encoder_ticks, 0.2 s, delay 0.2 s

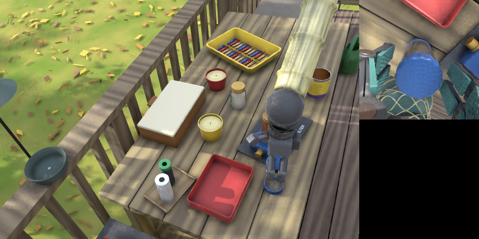R joints 138 36 36 115 -61 -60 -106, 666 -199 120, 0 -1 -100, -37 -93 1, 79. Torso joints 407. Base. Camera 908 304 889, 0 -70 -71, -98 14 -14
3620,2460,2459,3356,1356,1366,847,79,407,0,0,2048

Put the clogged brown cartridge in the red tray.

3690,2494,2458,3346,1403,1298,852,79,406,0,0,2048
